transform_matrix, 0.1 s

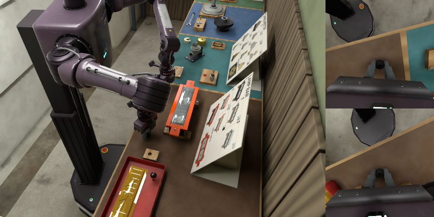R 291 -119 17, 0 0 -100, 51 86 0, 23. L 360 197 15, 0 0 -100, 52 86 0, 23. Base. Camera 416 -850 950, -5 69 -72, 100 7 0
right matrix: -0.859 0.512 0.002 0.291 0.512 0.859 0.000 -0.119 -0.001 0.001 -1.000 0.017; gripper: 0.023
left matrix: -0.857 0.515 -0.004 0.360 0.515 0.857 0.003 0.197 0.005 0.001 -1.000 0.015; gripper: 0.023
base: 0.000 0.000 0.000

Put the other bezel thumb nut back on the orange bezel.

right matrix: -0.859 0.512 0.003 0.291 0.512 0.859 0.001 -0.119 -0.002 0.002 -1.000 0.019; gripper: 0.017
left matrix: -0.857 0.515 -0.003 0.360 0.515 0.857 0.003 0.197 0.004 0.001 -1.000 0.017; gripper: 0.018
